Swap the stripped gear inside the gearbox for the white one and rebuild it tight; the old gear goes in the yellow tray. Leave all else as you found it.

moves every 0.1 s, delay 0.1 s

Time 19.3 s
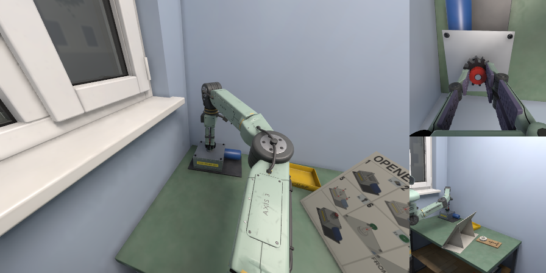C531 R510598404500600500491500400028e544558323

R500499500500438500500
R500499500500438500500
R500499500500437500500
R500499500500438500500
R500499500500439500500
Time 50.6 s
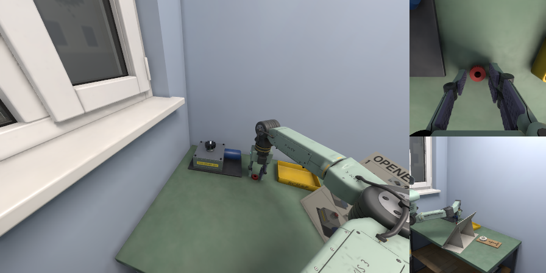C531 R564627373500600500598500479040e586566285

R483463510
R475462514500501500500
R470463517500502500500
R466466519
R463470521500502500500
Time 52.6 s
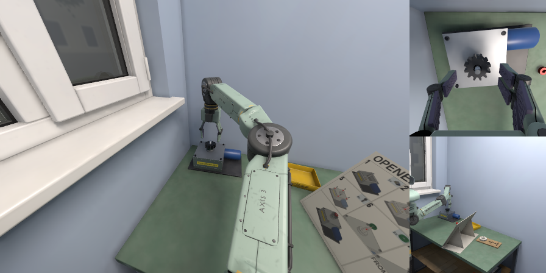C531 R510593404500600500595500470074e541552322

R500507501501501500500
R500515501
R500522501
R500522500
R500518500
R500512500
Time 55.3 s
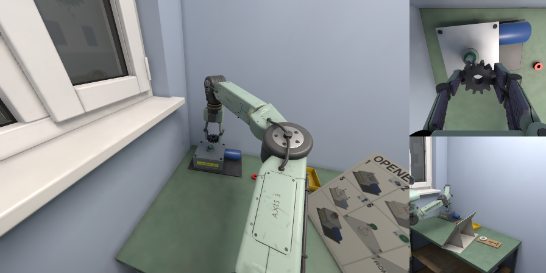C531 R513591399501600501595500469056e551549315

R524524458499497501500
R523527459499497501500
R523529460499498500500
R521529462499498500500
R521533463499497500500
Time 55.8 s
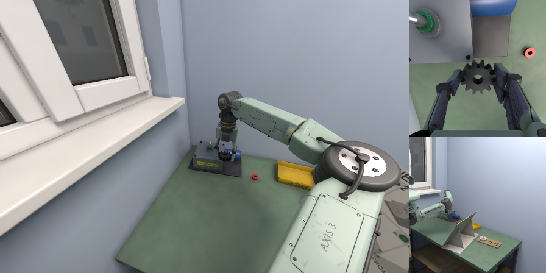C531 R526601377500600502597500474056e573551297

R520534466
R518534470499498500500
R515533475499498500500
R510530483
R505526491500499500500e508516494
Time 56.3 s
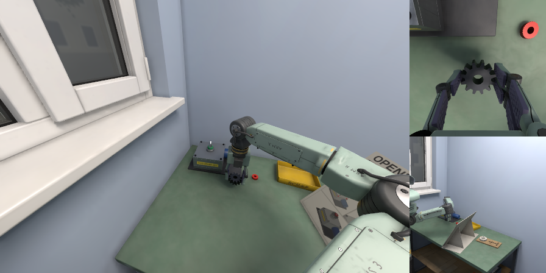C531 R537621359500600501598500478056e585558282

R502520496e505514498
R500514498e502509501
R500507500e501503500
Re499500502
hold
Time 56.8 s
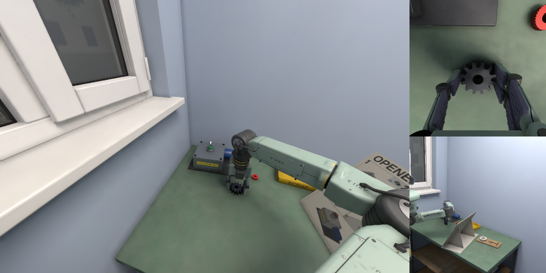C531 R538631356500600501598500479056e588564281

hold
R500500500500500500514
hold
hold
hold
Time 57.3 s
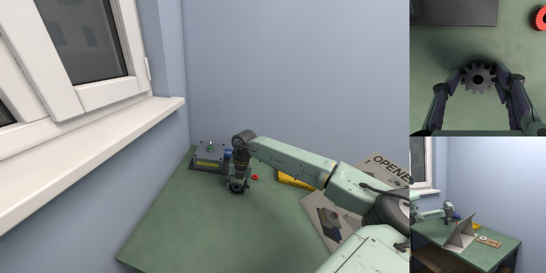C531 R538631356500600501598500479066e588564281

hold
hold
R500495500
R500485500
R498475503500500500473
R494468510
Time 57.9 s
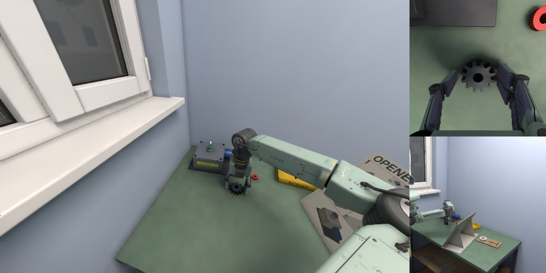C531 R538629356500600501598500479070e587562280

R489464519
R484464528
R480466533
R478468537
R478471538
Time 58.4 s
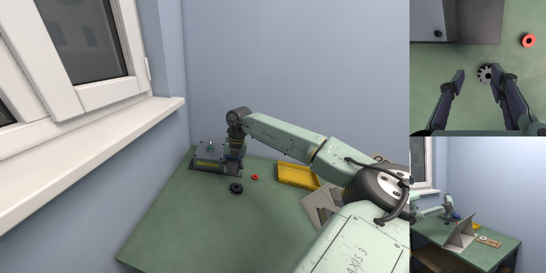C531 R532610367500600500598500479043e579555290

R477473539
R477475540
R476476542
R476480541
R477484539
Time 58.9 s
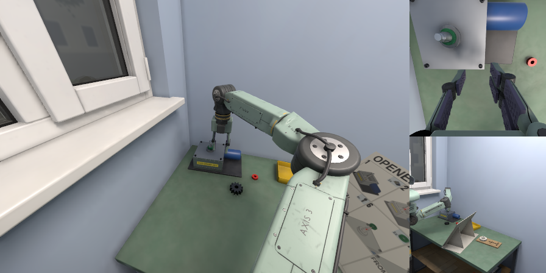C531 R520596388500600500598500479043e561550309

R480491535
R485500528
R490504518
hold
hold
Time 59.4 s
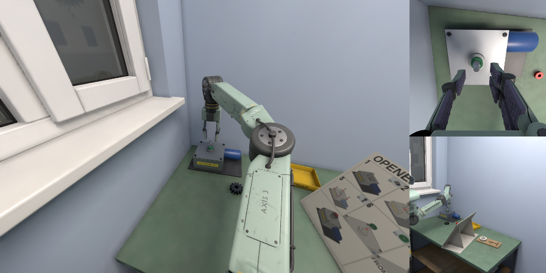C531 R510592404500600500598500479043e541552321

hold
hold
R501510501
R501520501500501500500
R501528501
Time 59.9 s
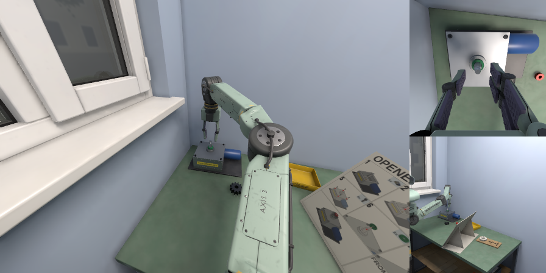C531 R510593404500600501598500479043e542552322

R500529500
R500523500
R501516500
R501507500
hold
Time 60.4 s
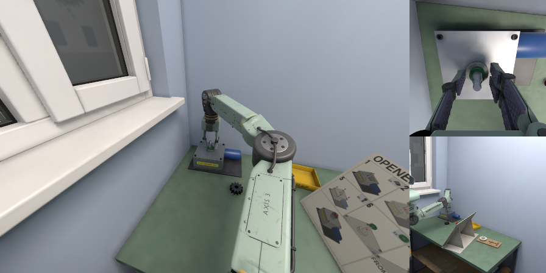C531 R510606404500600500598500478043e546558322

R499500500
R499500500500500501460
R500501500500500501460
R501501500500500500460
R500500500500500500463
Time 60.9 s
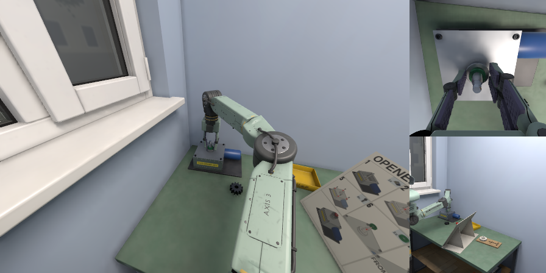C531 R511606404499600501598501478037e546558322

hold
hold
hold
hold
hold
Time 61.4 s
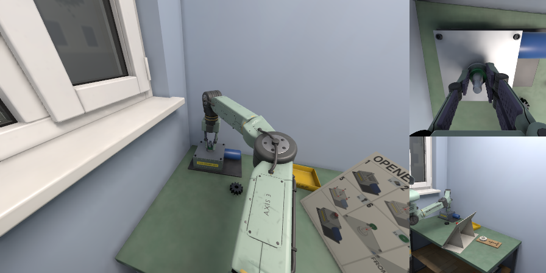C531 R510607404499600501598501478028e546558322

hold
R501489500
R501478500
R501467499500500499500
R503465498
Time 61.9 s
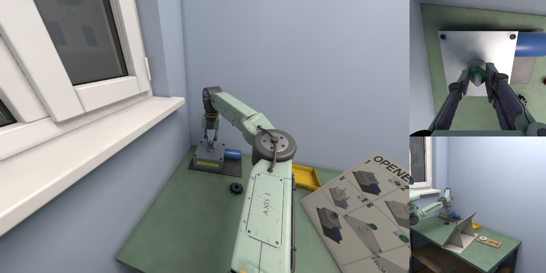C531 R510602404499600500598501478028e545556322

R514473488
R525487476
R535502468
R536511467
R536518467
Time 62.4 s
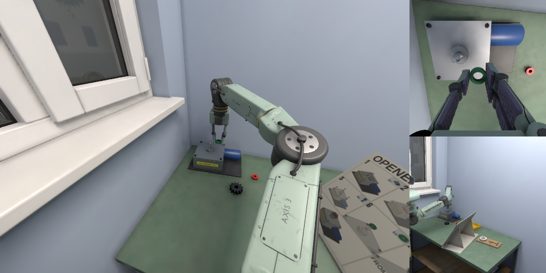C531 R521593394500600501598500478028e554550314

R536521467
R536523466
R535524467
R534525468
R535527468
